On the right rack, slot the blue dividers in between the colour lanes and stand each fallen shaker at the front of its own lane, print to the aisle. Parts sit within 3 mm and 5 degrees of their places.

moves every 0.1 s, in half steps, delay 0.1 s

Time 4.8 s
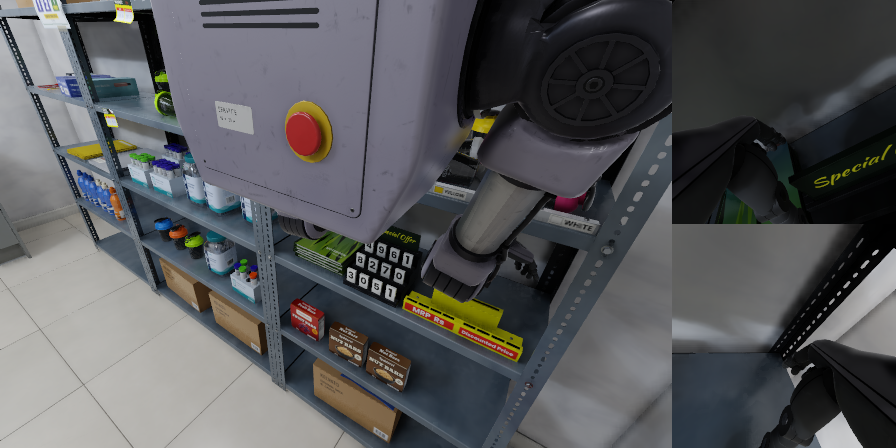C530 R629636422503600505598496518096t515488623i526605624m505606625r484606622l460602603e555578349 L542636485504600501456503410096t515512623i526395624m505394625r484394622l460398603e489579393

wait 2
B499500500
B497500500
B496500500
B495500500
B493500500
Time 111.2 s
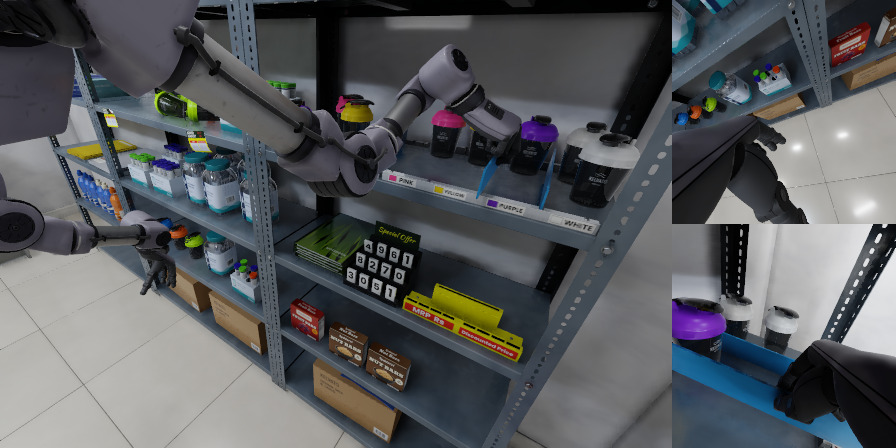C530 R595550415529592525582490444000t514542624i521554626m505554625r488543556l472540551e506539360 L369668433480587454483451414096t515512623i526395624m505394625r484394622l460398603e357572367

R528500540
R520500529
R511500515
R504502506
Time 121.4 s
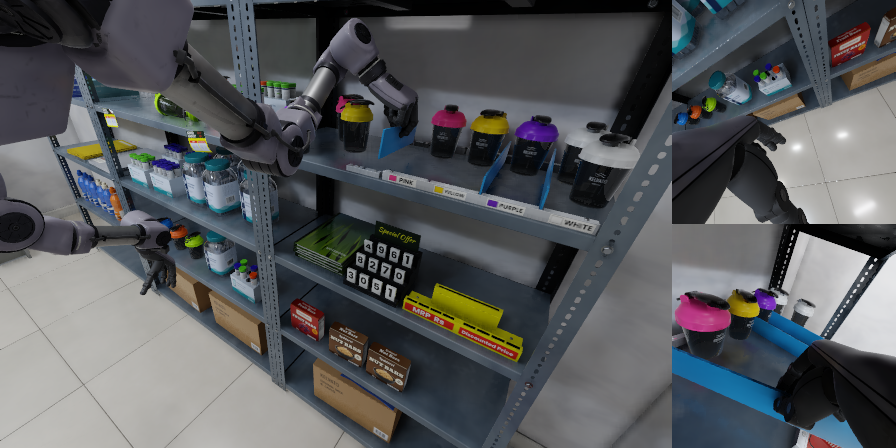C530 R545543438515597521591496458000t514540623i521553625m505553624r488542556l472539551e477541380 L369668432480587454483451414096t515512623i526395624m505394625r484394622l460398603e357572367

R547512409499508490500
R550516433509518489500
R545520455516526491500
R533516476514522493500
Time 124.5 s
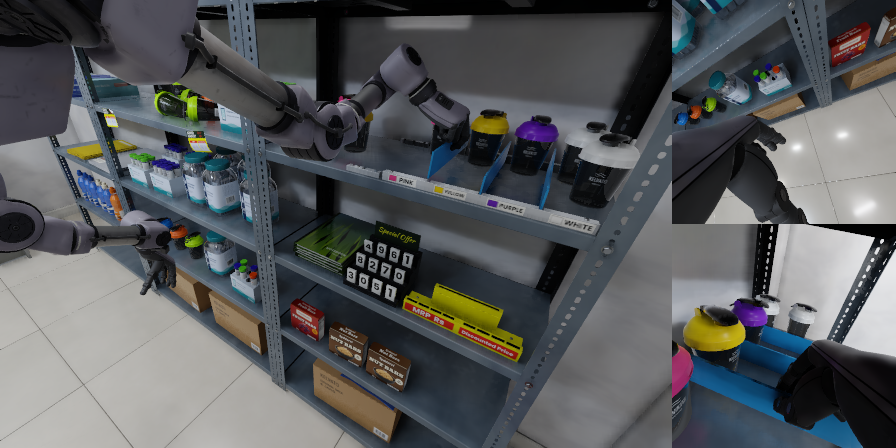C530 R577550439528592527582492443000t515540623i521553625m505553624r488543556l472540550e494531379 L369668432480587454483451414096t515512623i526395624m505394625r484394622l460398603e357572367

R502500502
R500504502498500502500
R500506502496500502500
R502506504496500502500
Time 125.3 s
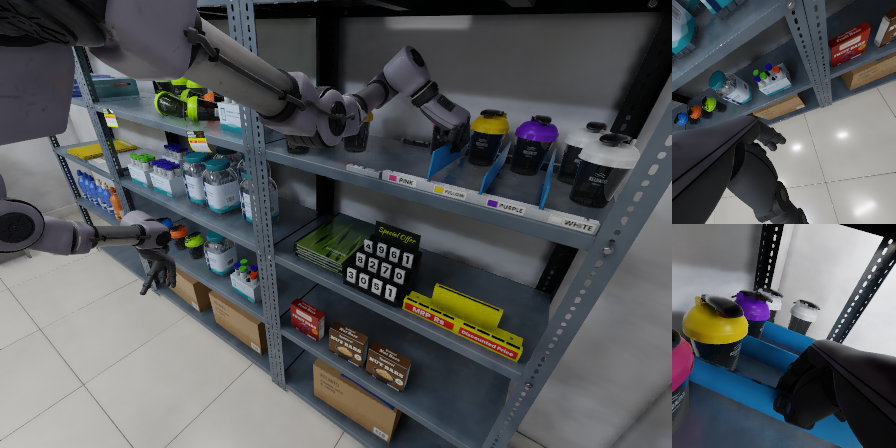C530 R578552440524595522582492443000t515540623i521553625m505553624r488543556l472540550e495526382 L369668432480587454483451414096t515512623i526395624m505394625r484394622l460398603e357572367

R500510500500500500500
R500510500502500498500
R498510498504500496500
R498510498506500496500
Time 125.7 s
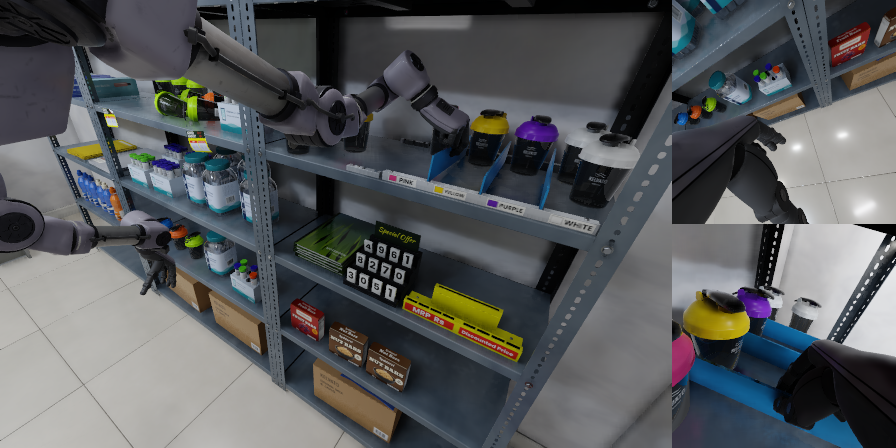C530 R578554441525594522581492442000t515540623i521553625m505553624r488543556l472540550e495526382 L369668432480587454483451414096t515512623i526395624m505394625r484394622l460398603e357572367

R498510498506500498500
R500510496504500498500
R500508498504500498500
R498508498504500498500
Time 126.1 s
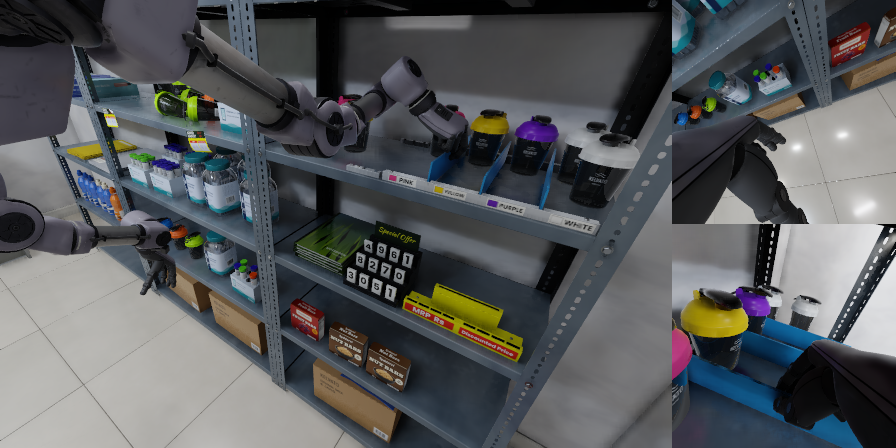C530 R578557440527593526581492442000t515540623i521553625m505553624r488543556l472540550e494530380 L369668432480587454483451414096t515512623i526395624m505394625r484394622l460398603e357572367

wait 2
Rt503520492i499487495m500491496
R500500500t501505499i500497499m500498499
R500498500t500499500i500501500m500501500
R498496498
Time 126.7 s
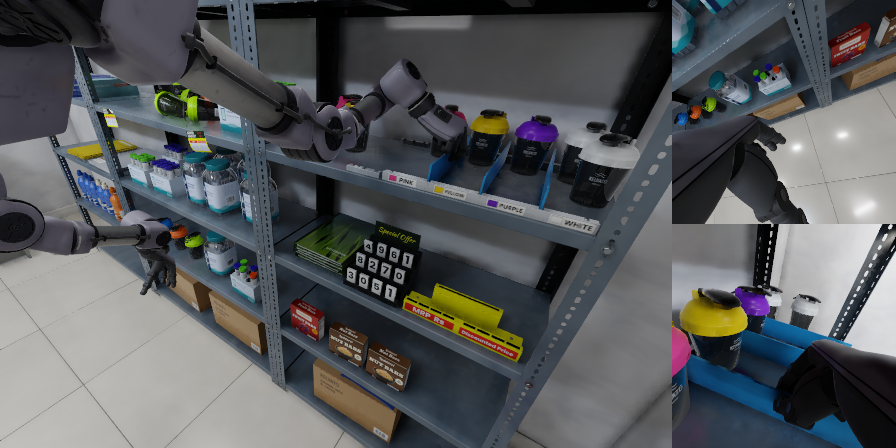C530 R578557440528592527581492442000t515539623i521553625m505553625r488543556l472540550e494531379 L369668432480587454483451414096t515512623i526395624m505394625r484394622l460398603e357572367

R498488496t500500499i500501499
R496480496t500500499m500501499
R498468492498496500500t500497500i500504500m500504500
R503458488494490500500t500492500i501509500m500509500r500498504l500499503
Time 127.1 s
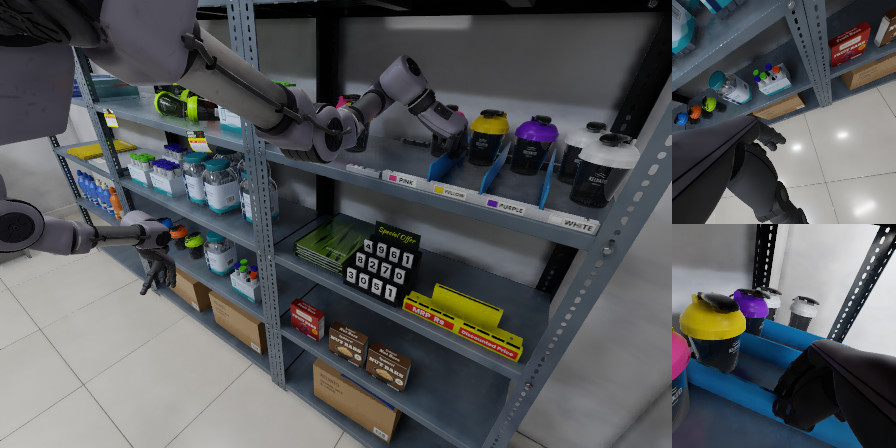C530 R578555440528592527581492442003t515537623i521555625m505555624r488543556l472540550e494532379 L369668432480587454483451414096t515512623i526395624m505394625r484394622l460398603e357572367

R517458481488480501500t500488501i501512501m500511501r500497506l501497505
R531464476482470501500t500487501i501512501m500512501r500497507l501498506
R539472474478460499500t500488501i501512501m500512501r500499506l500499505
R545476473474454496500t500489500i501511500m500512500r500500504l500500504
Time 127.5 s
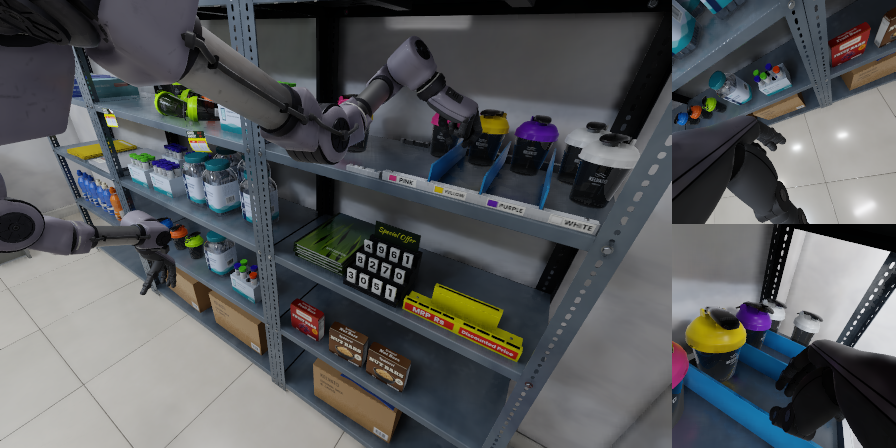C530 R581546436524594523589489456025t515526624i522566626m505566625r489540561l473538555e497532377 L369668432480587454483451414096t515512623i526395624m505394625r484394622l460398603e357572367

R544482471472454494500t500489500i501511500m500511500r500500503
R543486473471454490500t500488500i501511500m500511500l500500502
R543490473469454488500t500488500i501511500m500511500
R541492474469454486500t500488500i501511500m500511500
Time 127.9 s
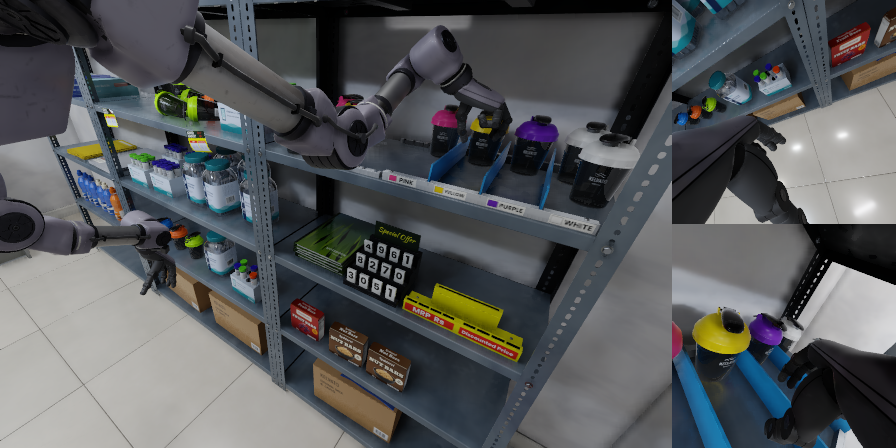C530 R590542429522597510597478492052t515513624i523580626m505580625r489540566l473538559e504532370 L369668433480587454483451414096t515512623i526395624m505394625r484394622l460398603e357572367

R539494474469456484500t500488500i501511500m500511500
R539494474469458482500t500488500i501511500m500511500
R539496474467458480500t501489500i501511500m500511500
R539498474467460480500t501490499i501511499m500512500
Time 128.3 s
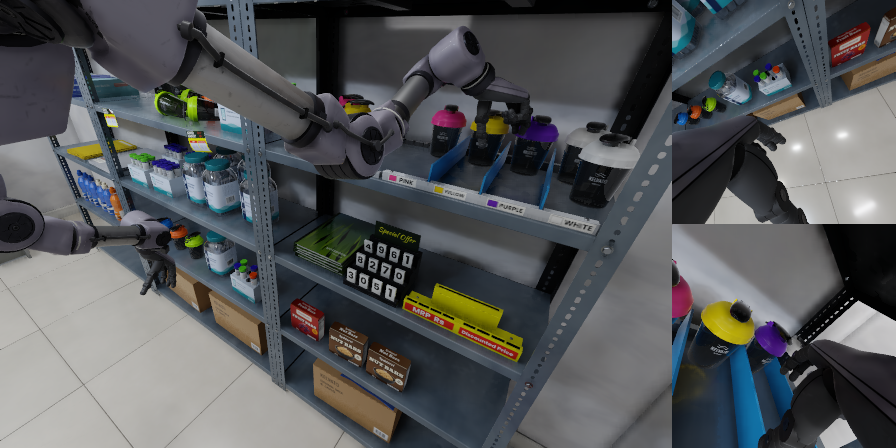C530 R599540423533594496590470531082t514498624i525595626m505594626r489540566l473538560e509533363 L369668432480587454483451414096t515512623i526395624m505394625r484394622l460398603e357572367

R539498474465460478500
R537498474467462476500t500497499
R535500474465462476500
R535502474465464476500
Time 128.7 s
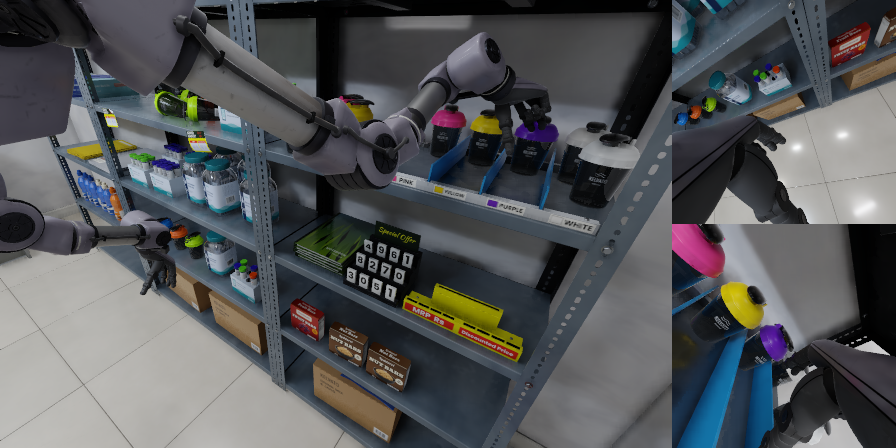C530 R609539417551585485570469564096t515488623i526604625m505606626r489540566l473538560e513535356 L369668433480587454483451414096t515512623i526395624m505394625r484394622l460398603e357572367

R536498472464466474500
R536500472464466472500
R534500472464468472500
R534502472464470474500
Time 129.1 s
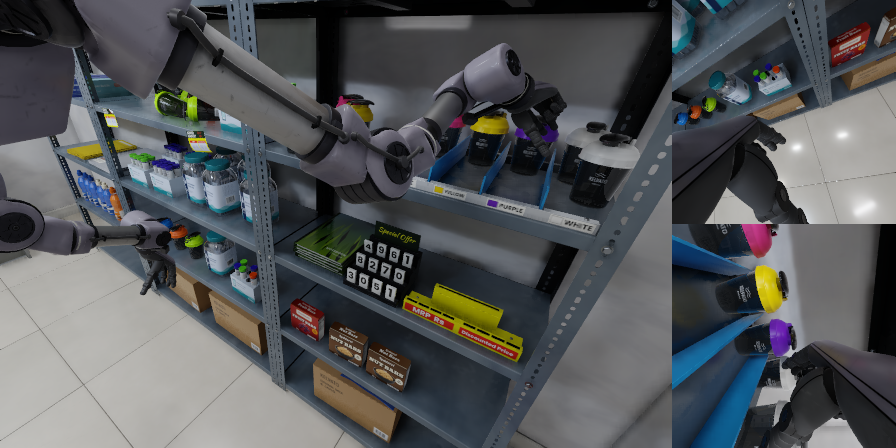C530 R617539410571567480545479587096t515488623i526604625m505606626r489540566l473538560e517536348 L369668432480587454483451414096t515512623i526395624m505394625r484394622l460398603e357572367

R533502474469472476500
R527500476473476478500
R517502483481484483500
R512500491489492489500
